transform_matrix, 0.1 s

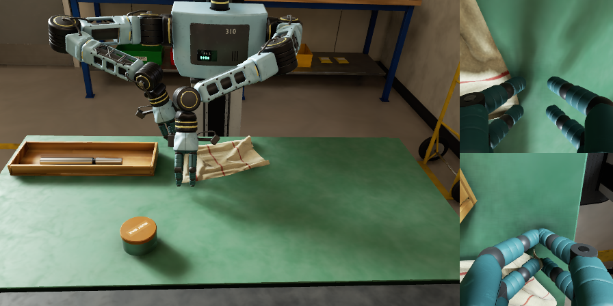R 345 -135 24, 0 34 -94, -99 11 4, 0, tips 18 -2 131, 19 6 133, -19 11 131, -19 -3 131. L 564 -97 24, 41 0 -91, 91 0 41, 22, tips 18 19 131, 19 -19 131, -19 -23 132, -19 19 131. Base. Camera 1448 -42 706, -83 6 -56, 4 100 4
right matrix: -0.113 -0.994 0.003 0.345 -0.933 0.107 0.345 -0.135 -0.343 0.036 -0.939 0.024; gripper: 0.000; thumb: 0.018 -0.002 0.131; index: 0.019 0.006 0.133; middle: -0.019 0.011 0.131; ring: -0.019 -0.003 0.131
left matrix: 0.006 0.914 0.406 0.564 1.000 -0.005 -0.004 -0.097 -0.002 0.406 -0.914 0.024; gripper: 0.022; thumb: 0.018 0.019 0.131; index: 0.019 -0.019 0.131; middle: -0.019 -0.023 0.132; ring: -0.019 0.019 0.131
base: 0.000 0.000 0.000

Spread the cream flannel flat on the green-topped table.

right matrix: -0.110 -0.994 -0.001 0.345 -0.933 0.103 0.346 -0.134 -0.344 0.039 -0.938 0.022; gripper: 0.001; thumb: 0.019 0.029 0.107; index: 0.019 -0.041 0.089; middle: -0.019 -0.032 0.095; ring: -0.019 0.037 0.092
left matrix: 0.001 0.907 0.422 0.570 1.000 -0.002 0.002 -0.097 0.002 0.422 -0.907 0.021; thumb: 0.018 0.020 0.131; middle: -0.019 -0.018 0.131
